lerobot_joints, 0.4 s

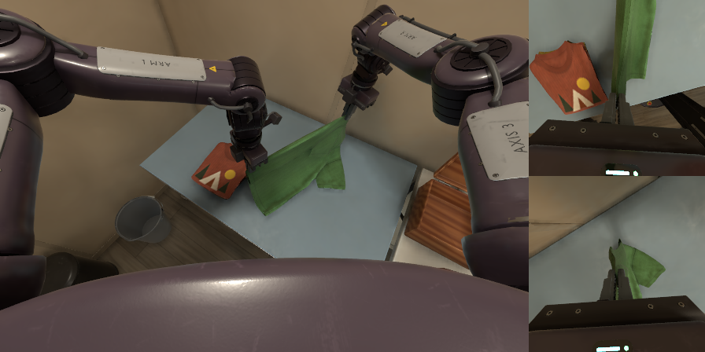R joints 94 19 -126 33 -72 31 -12, 658 -313 994, 1 1 -100, -86 -52 -1, 4. L joints 101 14 -112 94 -70 9 111, 460 21 993, 0 0 -100, -86 -51 0, 3. Torso joints 822. Base. Camera 125 -5 1516, 50 -2 -86, -5 -100 0
{"right_j1.pos": 94.3, "right_j2.pos": 18.6, "right_j3.pos": -126.2, "right_j4.pos": 33.2, "right_j5.pos": -72.1, "right_j6.pos": 31.3, "right_j7.pos": -12.5, "right_grip.pos": 3, "left_j1.pos": 101.2, "left_j2.pos": 13.5, "left_j3.pos": -112.2, "left_j4.pos": 94.3, "left_j5.pos": -69.7, "left_j6.pos": 9.2, "left_j7.pos": 111.2, "left_grip.pos": 3, "t1.pos": 821.9, "forward.pos": 0.0, "left.pos": 0.0, "turn_left.pos": 0.0}

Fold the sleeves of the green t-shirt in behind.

{"right_j1.pos": 94.6, "right_j2.pos": 19.2, "right_j3.pos": -125.7, "right_j4.pos": 34.4, "right_j5.pos": -72.1, "right_j6.pos": 30.5, "right_j7.pos": -12.2, "right_grip.pos": 1, "left_j1.pos": 101.2, "left_j2.pos": 13.4, "left_j3.pos": -112.1, "left_j4.pos": 94.6, "left_j5.pos": -69.8, "left_j6.pos": 9.1, "left_j7.pos": 111.5, "left_grip.pos": 1, "t1.pos": 821.9, "forward.pos": 0.0, "left.pos": 0.0, "turn_left.pos": 0.0}
